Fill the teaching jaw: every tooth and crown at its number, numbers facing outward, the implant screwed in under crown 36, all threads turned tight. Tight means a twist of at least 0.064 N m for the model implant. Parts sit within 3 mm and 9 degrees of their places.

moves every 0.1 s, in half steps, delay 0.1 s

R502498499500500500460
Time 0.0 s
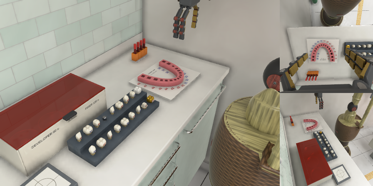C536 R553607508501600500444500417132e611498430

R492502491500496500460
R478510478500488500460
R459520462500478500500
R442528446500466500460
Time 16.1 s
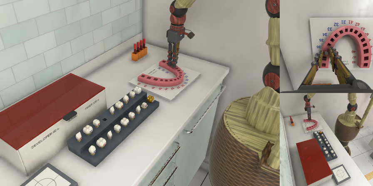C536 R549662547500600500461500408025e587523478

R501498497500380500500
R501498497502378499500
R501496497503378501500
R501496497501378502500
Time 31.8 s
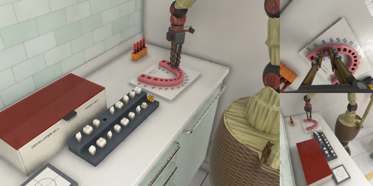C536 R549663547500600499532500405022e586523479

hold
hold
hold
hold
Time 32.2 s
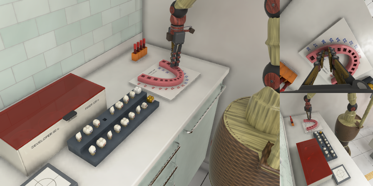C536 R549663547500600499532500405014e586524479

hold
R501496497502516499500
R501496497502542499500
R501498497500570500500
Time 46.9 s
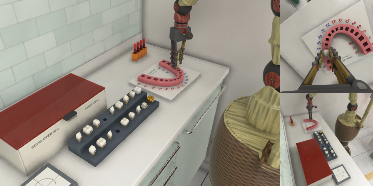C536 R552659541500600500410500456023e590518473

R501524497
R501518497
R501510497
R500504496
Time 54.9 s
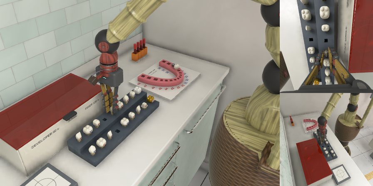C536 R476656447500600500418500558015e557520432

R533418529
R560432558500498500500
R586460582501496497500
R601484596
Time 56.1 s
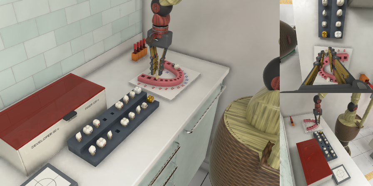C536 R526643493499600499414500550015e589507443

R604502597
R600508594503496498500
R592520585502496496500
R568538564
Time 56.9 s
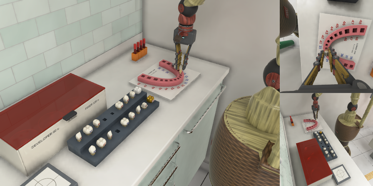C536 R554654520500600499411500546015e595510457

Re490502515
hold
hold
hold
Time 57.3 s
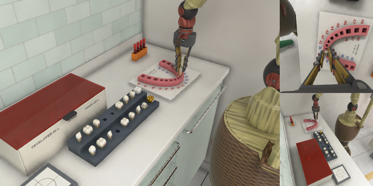C536 R554656520500600500411500546015e594511458

hold
R502498499
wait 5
R500496496
hold
hold
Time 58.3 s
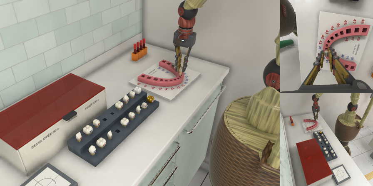C536 R554656520500600500411500546015e594511459

hold
hold
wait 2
R502502499
R502508499
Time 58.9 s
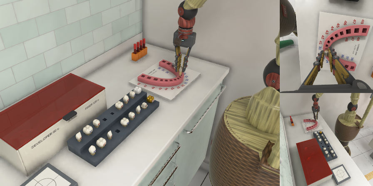C536 R554656520500600500411500546015e594511458

R502512499
R502516499
R501522497
R501526497
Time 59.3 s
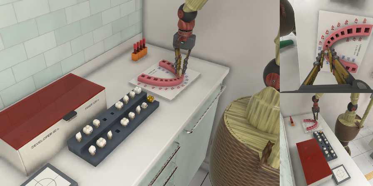C536 R554659520500600500411500546015e593512460

R502522499
R502518499
R502510499
R501504497
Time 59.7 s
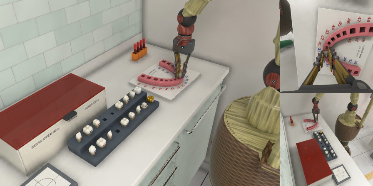C536 R554664520500600500411500546015e591514463

R501506497
hold
hold
R502502496
R502498496498500501510
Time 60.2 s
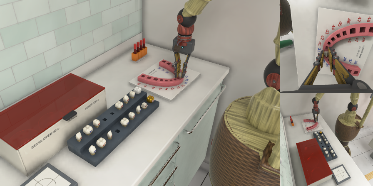C536 R554664520500600500411500546015e591515463

hold
hold
hold
R502496499
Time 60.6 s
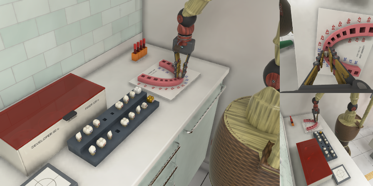C536 R554664520500600499411500546019e591515463

hold
hold
hold
hold
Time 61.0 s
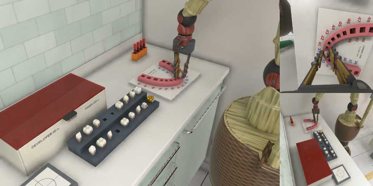C536 R554664520500600499411500546026e591515463

R501476497
R499454494
R488436479
R472436456500502500510
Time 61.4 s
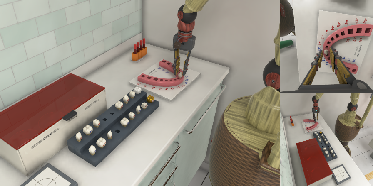C536 R554658519500600499411500546026e592513461

R448450431500504500500
R429472407500504500500
R422488395500504500500
R421494393498504501500
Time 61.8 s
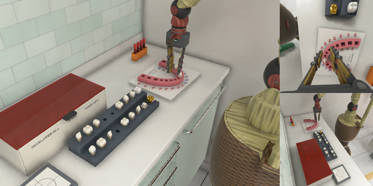C536 R542650505500600501412500548032e593508450

R424498394498506501500
R424498394497506502500
R424498394497506502500
R422498395497506502500
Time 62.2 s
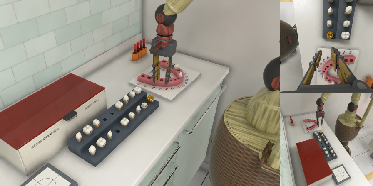C536 R526650484500600501414500551036e589507442

R422498395
R422496395497506502500
R422496395497506502500
R423498397497506502500
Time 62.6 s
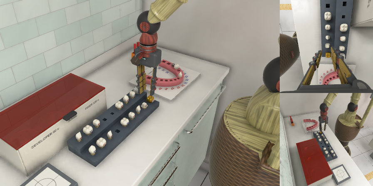C536 R509650462501600501416500555036e582508436

R428498401
R434500409498504501500
R443502422
R454504439
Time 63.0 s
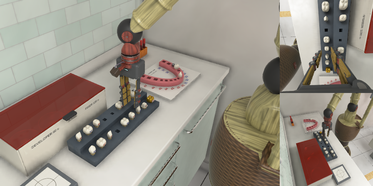C536 R494650443501600501418500557036e573511429

R474514464
R492520486
R502516499
R503504501
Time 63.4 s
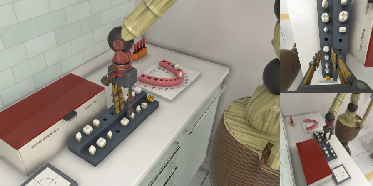C536 R489653436501600500418500557036e567513427

hold
hold
hold
hold
R504496502
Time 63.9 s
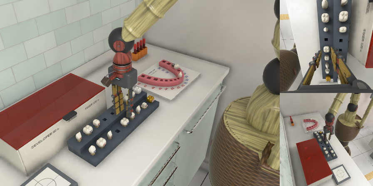C536 R489654436500600500418500557036e567514427

R505496504
hold
hold
hold
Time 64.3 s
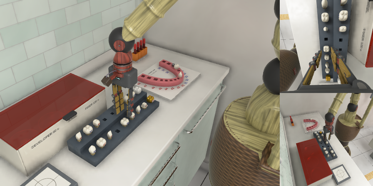C536 R489654437500600500418500557036e567514427

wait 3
R503512501
R503528501498502501500
R503544501
R501546502
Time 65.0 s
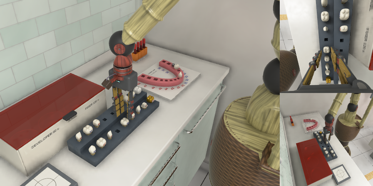C536 R489658437500600499419501558036e565515427

R503540501
R503528501501500502500
R504512500
hold
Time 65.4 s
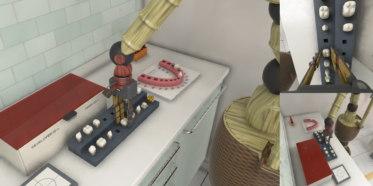C536 R489666437500600500419500558036e560519428

hold
R503496501500500500464
hold
hold
hold
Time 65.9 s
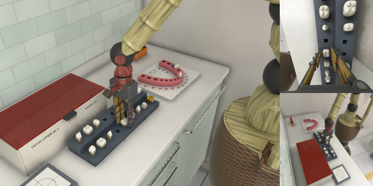C536 R489666437500600500419500558034e560519428

hold
hold
hold
hold
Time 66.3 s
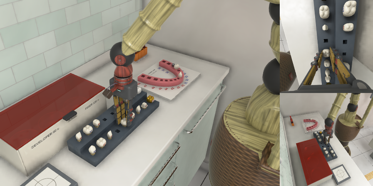C536 R489666437500600500419500558027e560519428

hold
hold
R503474501
R504450502500498500500
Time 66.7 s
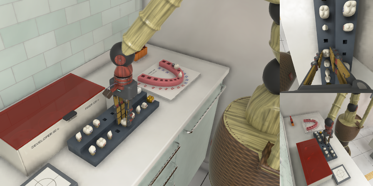C536 R489666437500600500419500558027e560519428

R506420510500494500500
R515410526500486500500
R525416562500478500500
R539440598500470500500
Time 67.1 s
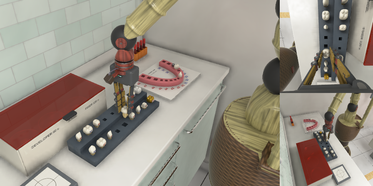C536 R491650440499600500415499552027e569513428

R548468620499464498500
R550486631502460499500
R551496630503458498500
R553500629503454498500
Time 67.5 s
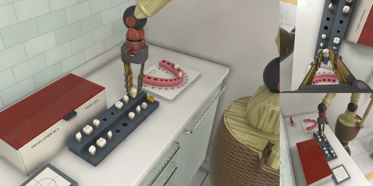C536 R500645464499600498404499529027e577509435

R553500629503452498500
R553498629503452501500
R551498630503452501500
R551498630503450501500
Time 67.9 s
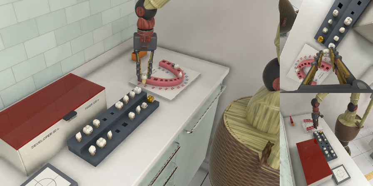C536 R510645490499600498400499496027e579510444

R552500632503450498500
R554500631503452498500
R553500629503452498500
R553500629503454501500
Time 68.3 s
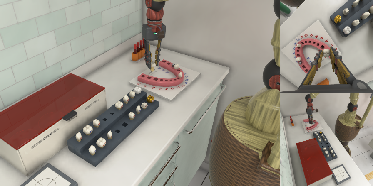C536 R520645516500600499407499463027e581513456

R553498629503456501500
R553500629503458501500
R550504624503464498500
R547510614503468498500
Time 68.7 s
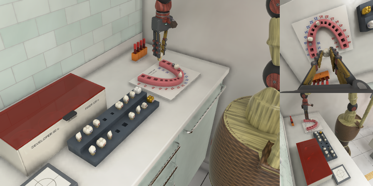C536 R530645542499600498423498436027e582517469

R536520593502476499500
R528528567503482501500
R516534535
R506530510
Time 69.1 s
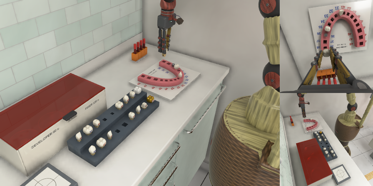C536 R537650560499600499434498425027e583525481

R501520497
hold
hold
hold
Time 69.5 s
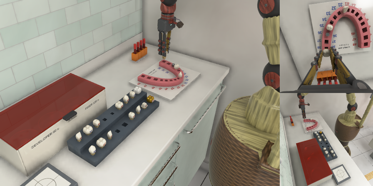C536 R537654560500600500434499425027e582527483

hold
hold
R500496496
R499496494
hold
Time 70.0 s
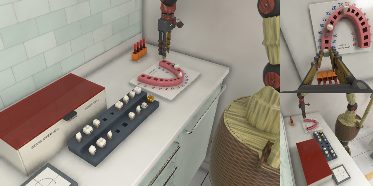C536 R537654560499600500434499425027e582527483

hold
hold
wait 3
R502508496
R502520496
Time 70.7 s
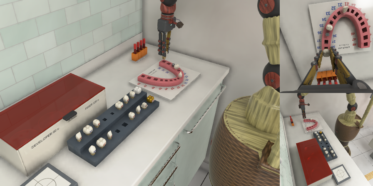C536 R537654560499600500434499425027e582527483

R502524496
R501520497
R501522497
R501526497
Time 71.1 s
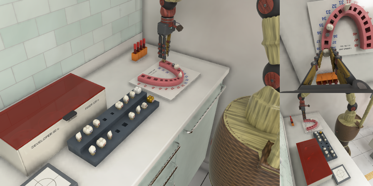C536 R537658560500600499434499425027e581529485

R501522497
R501516497
R501508497502500499500
R502504496
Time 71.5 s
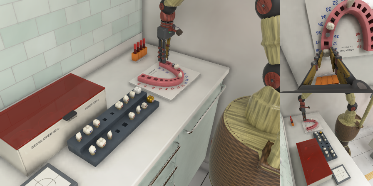C536 R537664560500600499434499425027e580531487

hold
hold
R502500496
R501498495500500500510
hold
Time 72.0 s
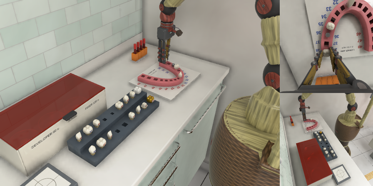C536 R537664560500600500434500425027e580531487

hold
hold
R501498497
hold
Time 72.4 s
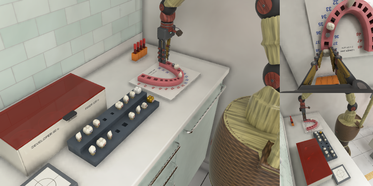C536 R537664560500600500434500425028e580531486

hold
hold
hold
hold
R501474497
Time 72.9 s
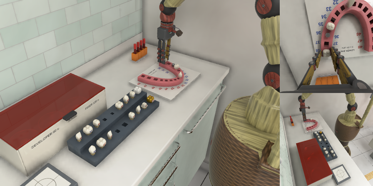C536 R537664560500600500434500425037e580531487

R499450494500496500497
R491426477500484500500
R481422453500470500500
R463436422500454500500
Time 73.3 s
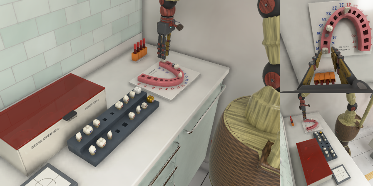C536 R536654557500600500440500420037e581527483

R451460394499444498497
R442482379499434498500
R441490377500430500500
R443496376498426501500
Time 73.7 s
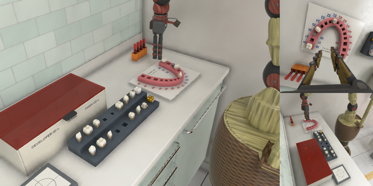C536 R526647536500600500477501403034e581519470

R444498378498424501500
R444498378498422501500
R443498376498422501500
R443498376498426501500
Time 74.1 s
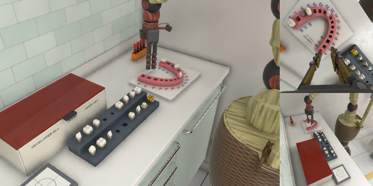C536 R514647512500600501530501404034e578515457

R444498378498430501500
R447498383498438501500
R451498390498446501500
R457500407498458501500
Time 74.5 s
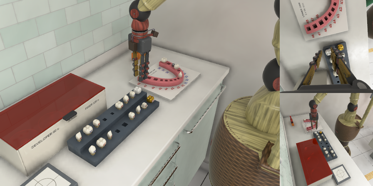C536 R502647487500600501570500428034e575513447

R466504427498470501500
R480514458497484502500
R493522483
R501516497
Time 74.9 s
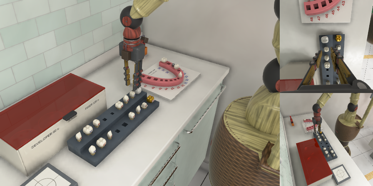C536 R496649475500600501582500442034e571513441

hold
R503498501500500500500
hold
hold
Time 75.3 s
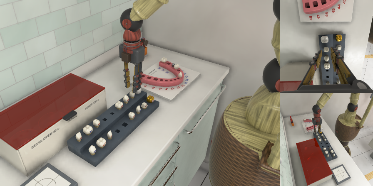C536 R496651475500600500582500442034e570514442

R503496501
hold
R505496501
R506496503
hold
